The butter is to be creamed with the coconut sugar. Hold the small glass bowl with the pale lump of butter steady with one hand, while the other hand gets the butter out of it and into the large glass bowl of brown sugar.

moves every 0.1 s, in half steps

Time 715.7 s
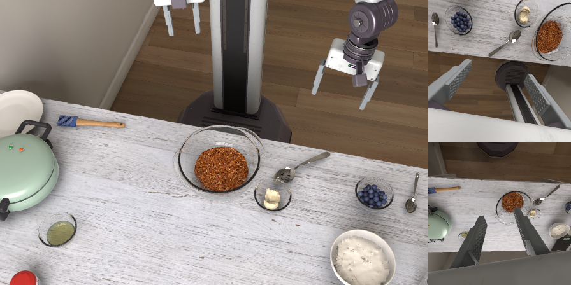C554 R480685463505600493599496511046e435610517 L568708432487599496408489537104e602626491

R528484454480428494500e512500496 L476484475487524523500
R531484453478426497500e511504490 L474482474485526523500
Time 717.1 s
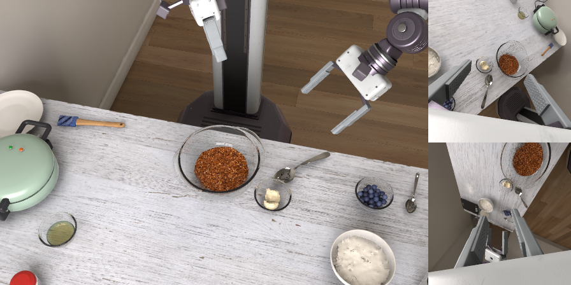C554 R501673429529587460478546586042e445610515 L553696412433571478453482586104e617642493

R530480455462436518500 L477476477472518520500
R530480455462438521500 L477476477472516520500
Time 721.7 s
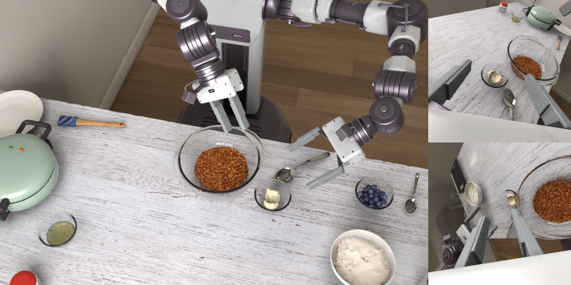C554 R510720416539576448426559532042e450663511 L546741405417548473469500595104e621703491

R498546503e504552493 L501546503e496548495
R499544502e504552493 L499544502e496548495
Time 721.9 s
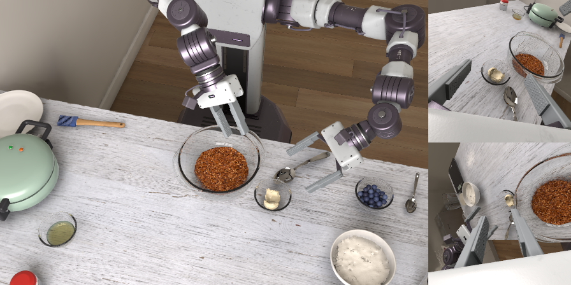C554 R510725416539576448426559532042e450668511 L546746405417548473469500595104e621707491

R499542502e504552493 L498542503e496546495
R499542502e505550496 L498542503e496546495
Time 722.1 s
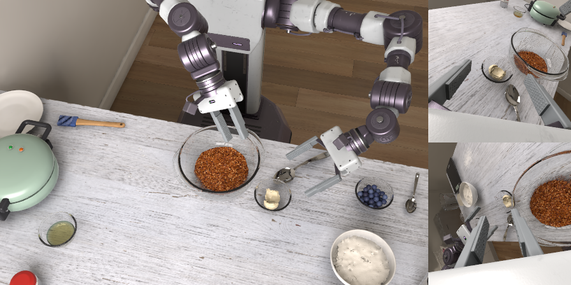C554 R510729416539576448426559532042e450672511 L546751405417548473469500595104e621712491

R499540504e505550496 L498538503e496546495
R499532504e506548499 L499530502e495542497
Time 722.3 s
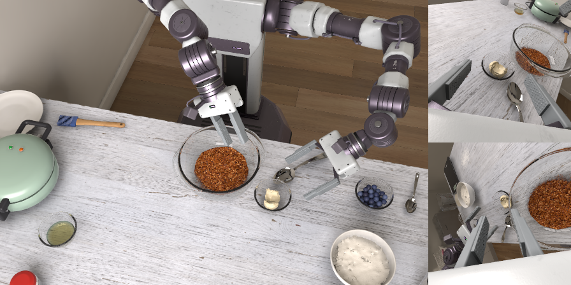C554 R510733416539576448426559532042e450677511 L546755405417548473469500595104e621716491

R499522504e506536499 L498522503e495532497
R498512503e507522497 L499512504e496518495
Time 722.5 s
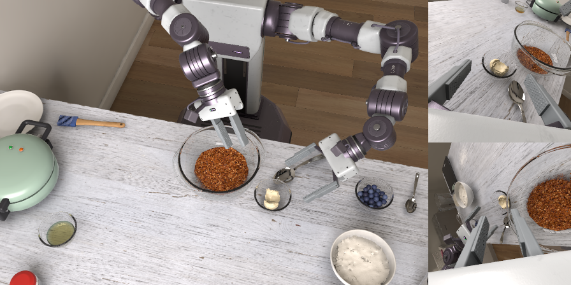C554 R510736416539576448426559532042e450680511 L546757405417548473469500595104e620720492

hold
hold
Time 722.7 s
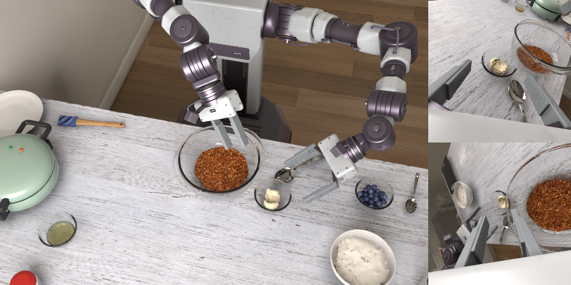C554 R510736416539576448426559532042e450681512 L546758405417548473469500595104e620720492

L499500502
hold
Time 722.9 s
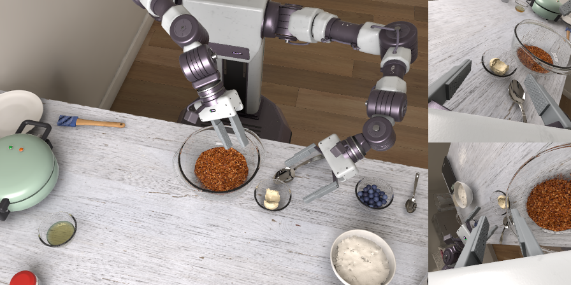C554 R510736416539576448426559532042e450681512 L546758405417548473469500595104e620720492

hold
L488510500
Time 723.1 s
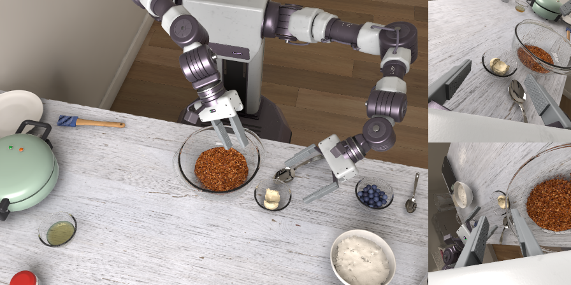C554 R510736416539576448426559532042e450681511 L546758405417548473469500595104e620720491

L475524498
L459540493
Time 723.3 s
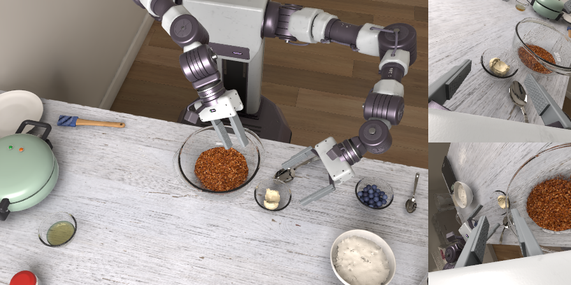C554 R510736416539576448426559532042e450681511 L543761404417548473469500595104e620721490

L448544488
L442536486498500499500
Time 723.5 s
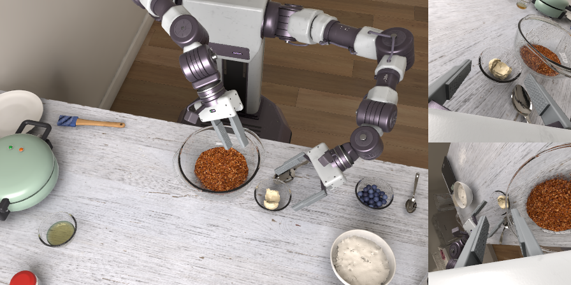C554 R510736416539576448426559532042e450681511 L538766403417549473469500595104e618722488

L444524487e464500464
L453510488e468494472
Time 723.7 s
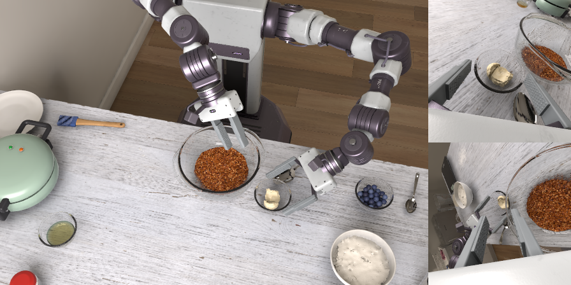C554 R510736416539576448426559532042e450681511 L534767401417549473469500595104e615722485

L465504491500500500500
L478500497
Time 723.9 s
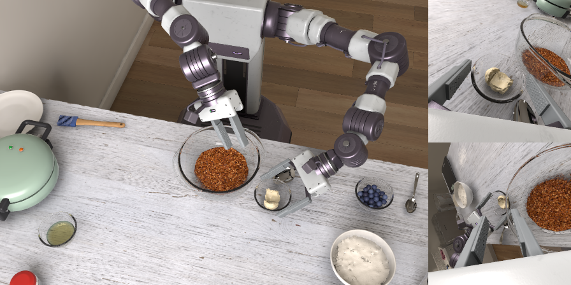C554 R510736416539576448426559532042e450681512 L530768400417549473470500595104e612721483

hold
hold
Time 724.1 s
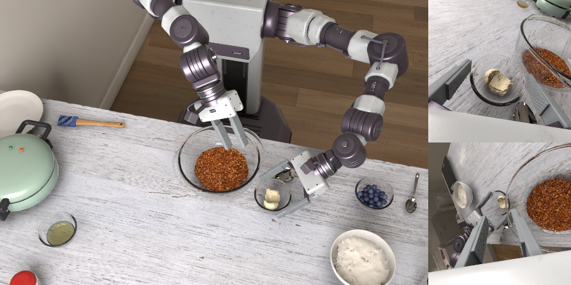C554 R510736416539576448426559532042e450681511 L529768400417549473469500595104e612721482

L499496502
hold
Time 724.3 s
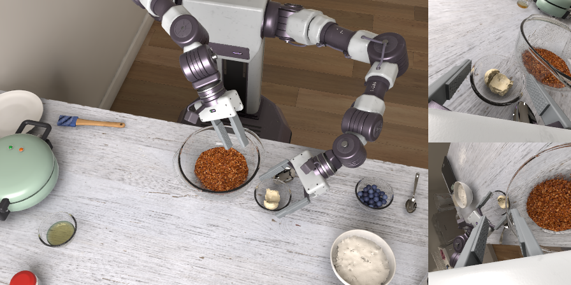C554 R510736416539576448426559532042e450681511 L530768400417549473469500595104e612721482

L499498502500500500482
hold
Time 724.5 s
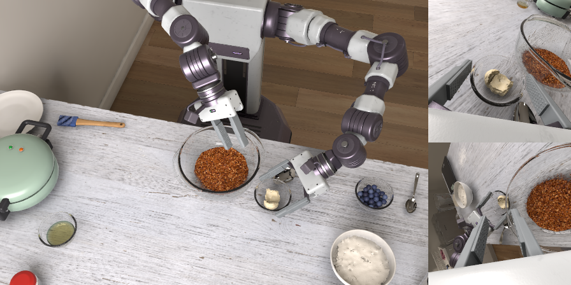C554 R510736416539576448426559532042e450681511 L529768400417549473470500595099e612721482

hold
hold
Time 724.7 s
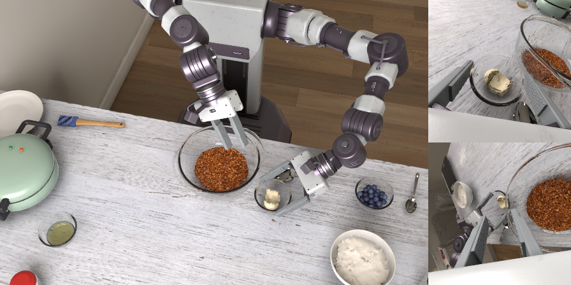C554 R510736416539576448426559532042e450681511 L529768400417549473470500595096e612722482

hold
hold
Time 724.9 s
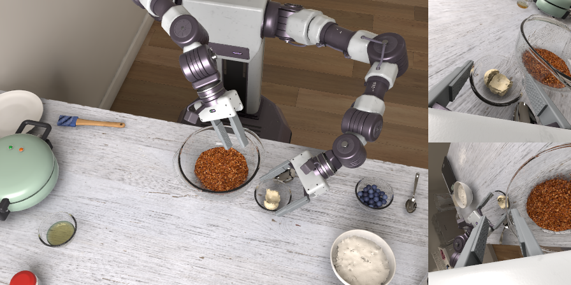C554 R510736416539576448426559532042e450681511 L529768400417549473469500595096e612722482

L503490499
L508476495
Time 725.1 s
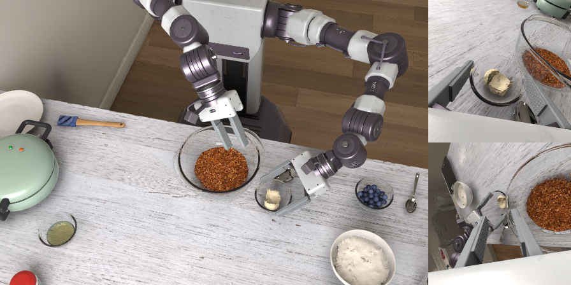C554 R510736416539576448426559532042e450681511 L530768399417549473469500595096e612721482

L512452493497502498500
R498498503 L513430494492504495500
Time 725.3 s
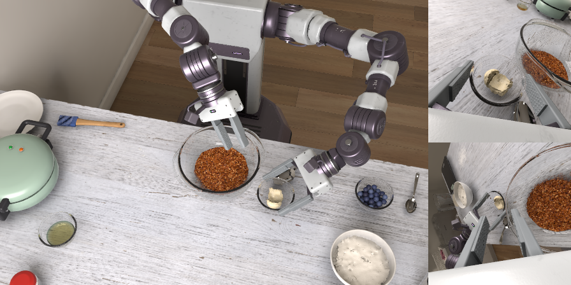C554 R510737416539576448426559532042e450681511 L531763398417549473470501595096e611720482

L509412497486508488500
L502404501482512484500
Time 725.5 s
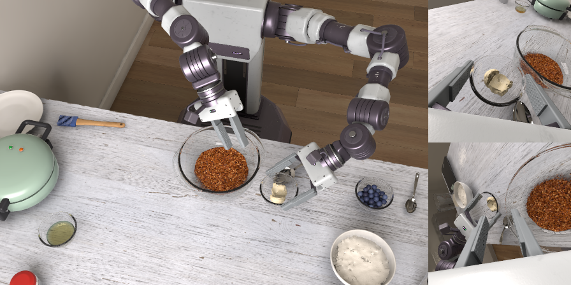C554 R510736416539576448426559532042e450681511 L532757398418550473472505596096e610716483

L490410508478516479500
L478428515477516477500
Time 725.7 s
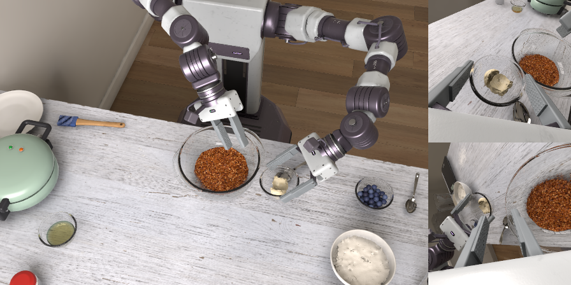C554 R510736416539576448426559532042e450681511 L532748398420554474477514596096e607709484

L469454522476516475500
L461474527476516475500
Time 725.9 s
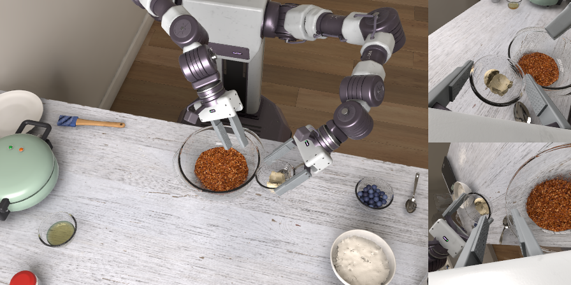C554 R510736416539576448426559532042e450681511 L528742401424560473486525596096e604703485

L453488531475518476500
L449498534475518476500
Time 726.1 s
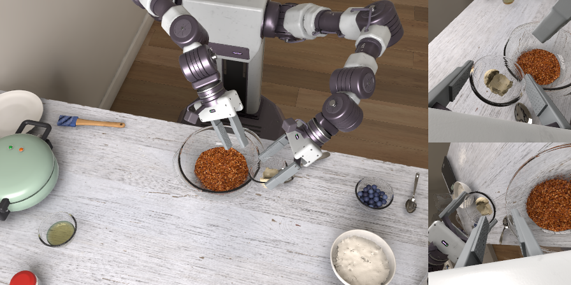C554 R510736416539576448426559532042e450681511 L524742403427563473494534594096e601698486

L446504534475518476500
L446506534473518475500
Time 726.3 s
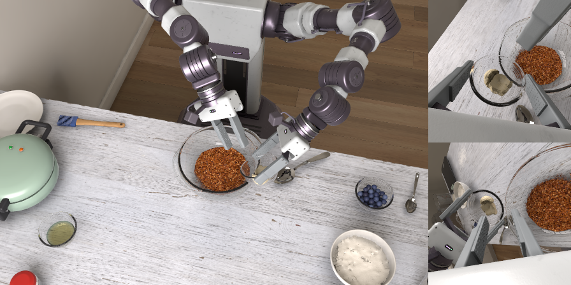C554 R510736416539576448426559532042e450681511 L519743406431567471503542591096e599695488

L452504533477516477500
L463502528482514481500
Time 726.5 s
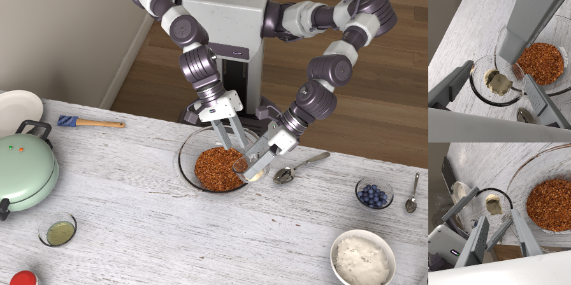C554 R510736416539576448426559532042e450681511 L514743409435570470511548587096e595691489

L475500520489508488500
Le492502495
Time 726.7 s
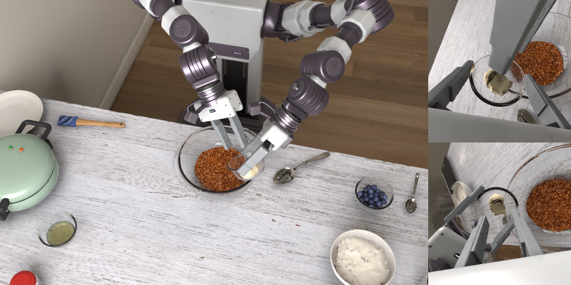C554 R510736416539576448426559532042e450681511 L512743411437571469515551585096e593688489

L496498502
hold
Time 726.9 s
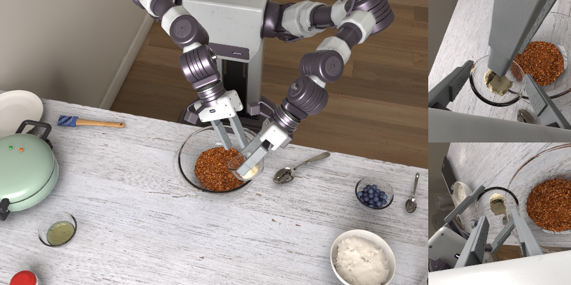C554 R510737416539576448426559532042e450681511 L512744410437571469515550585096e593689489

hold
R506510494
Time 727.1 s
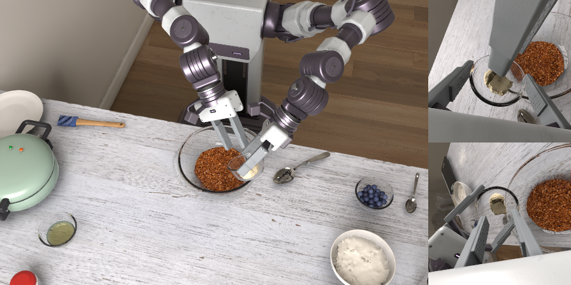C554 R510737416539576448426559532042e450681511 L512744410437571469515550585096e593689489

R515522484
R525536473500498500500
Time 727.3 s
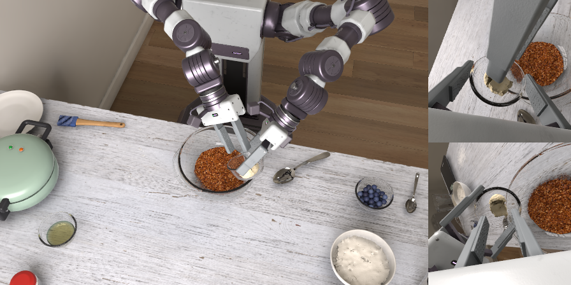C554 R512739414539576448426559532042e452683510 L512743411437571469515551585096e593689489

R524536470
R522534474e521542464
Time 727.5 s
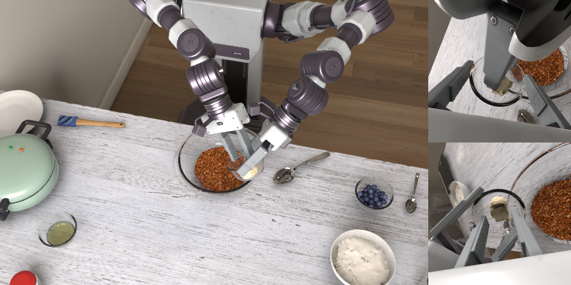C554 R514742411539577449426559532042e454686507 L512744410437571469515550585096e593689489

R516528479
R513526484
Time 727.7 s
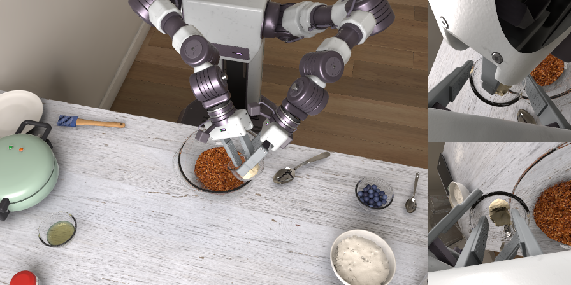C554 R516746408539576449426559532042e456689504 L512744410437571469515550585096e593689489

R510522488 L499498504498502499500
R506512494
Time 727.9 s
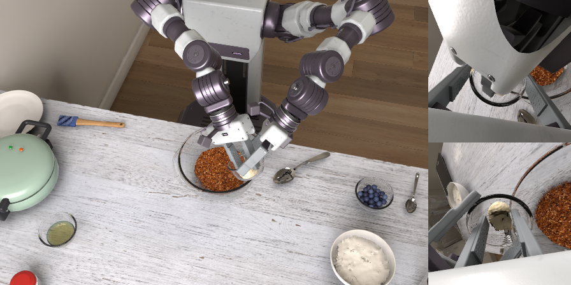C554 R518748407539576449426559532042e457691502 L512744410437571469515551585096e593689489

R501504498
L498496503
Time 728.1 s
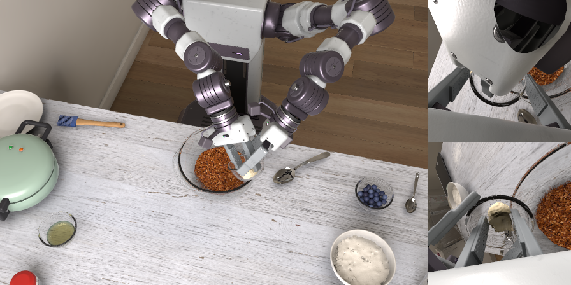C554 R518749406539576449426559532042e458692502 L512744411437571469516551585096e593689489

hold
hold
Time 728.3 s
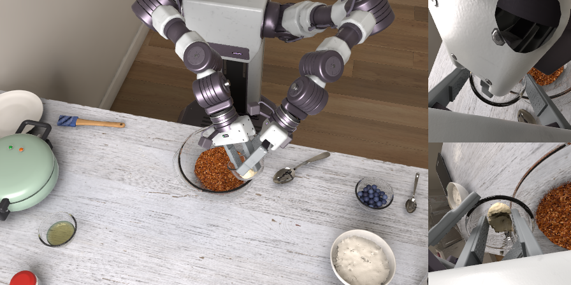C554 R518749406539576449426559532042e458692502 L512744411437571469516551585096e593689489

R500502500500500500491
R504506498
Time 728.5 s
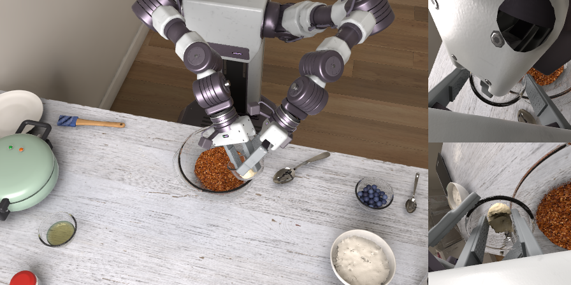C554 R518749406539576449426559532040e458692502 L512744411437571469516551585096e593689489

R504506498
hold
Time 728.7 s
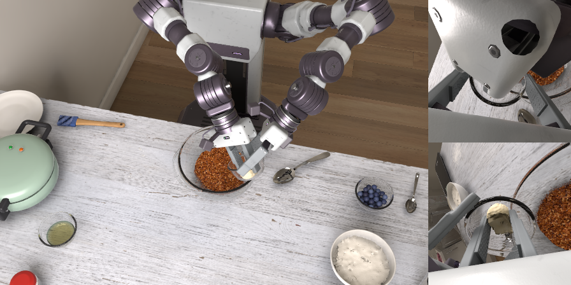C554 R518750406539576449426559532034e459693501 L512744410437571469515551585096e593689489

hold
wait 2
R499500502500500500497
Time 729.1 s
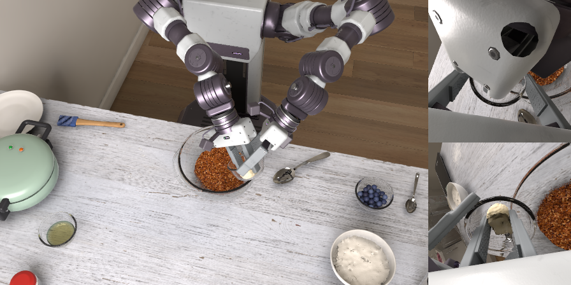C554 R518750406539576449426559532034e459693501 L512744411437571469516551585096e593689489

R499500502500500500496
R498500503500500500509
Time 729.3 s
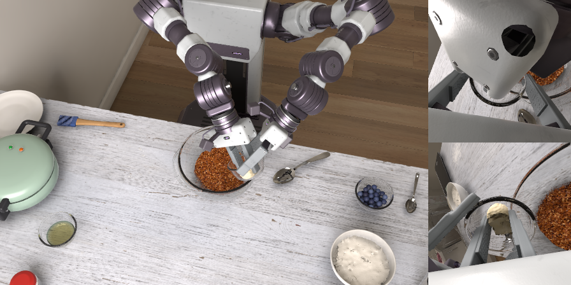C554 R518750406539576449426559532032e459693501 L512744411437571469516551585096e593689489

hold
hold
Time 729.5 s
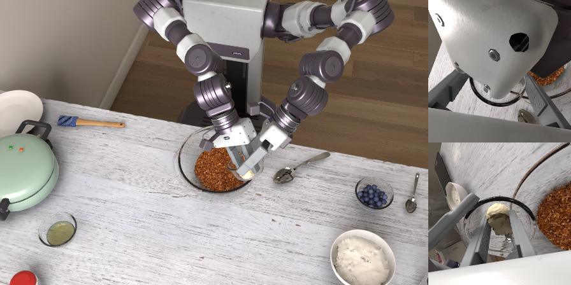C554 R518750406539577449426559532033e459693501 L512744411437571469516551585096e593689489

R501498503498500499493
hold
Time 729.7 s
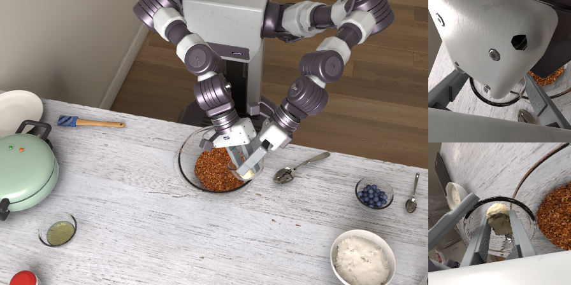C554 R518750406539576449426559532032e458693501 L512744411437571469516551585096e593689489

hold
hold
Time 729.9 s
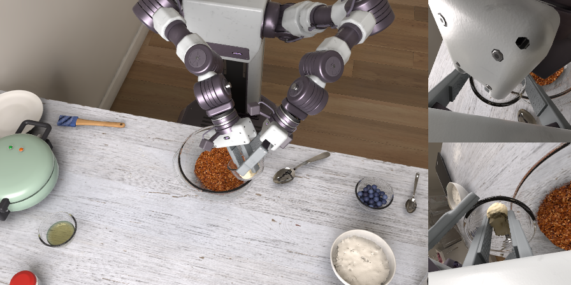C554 R518750406539576448426560532028e458693501 L512744411437571469516551585096e593689489

R498496503
R491486511
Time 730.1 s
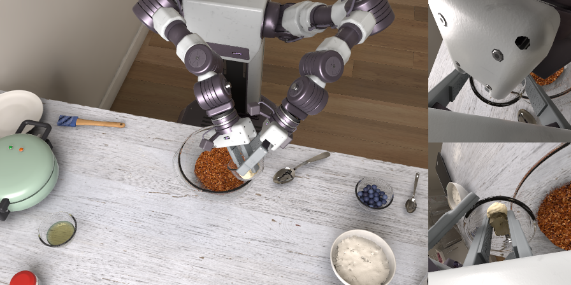C554 R518750406539576448426560532027e458693501 L512744411437571469516551585096e593689489

R484472521
R479458529
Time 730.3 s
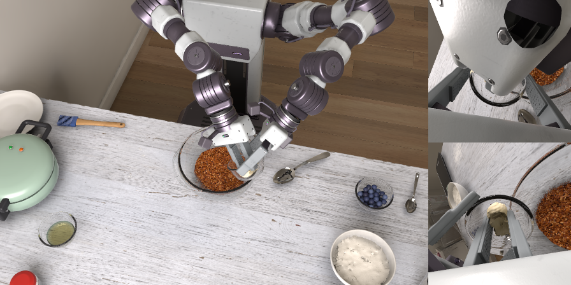C554 R517748407539576448426560532027e457691502 L512744410437571469516551585096e593689489

R475452534
R474450536
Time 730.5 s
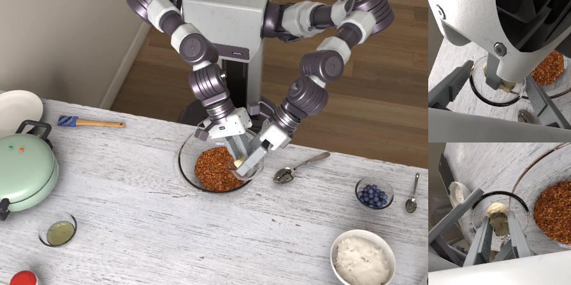C554 R515743410539576448426560531027e454688505 L512743411437571469516551585096e593689489

R471454536502500501500
R469480540506496506500
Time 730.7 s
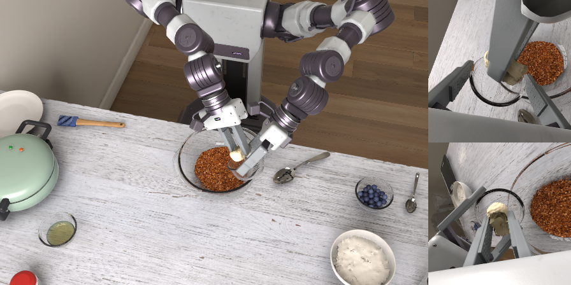C554 R512739413539576448426560532027e451684508 L512743411437571469516551585096e593689489

R469510544510492511500
R467546543512490518500
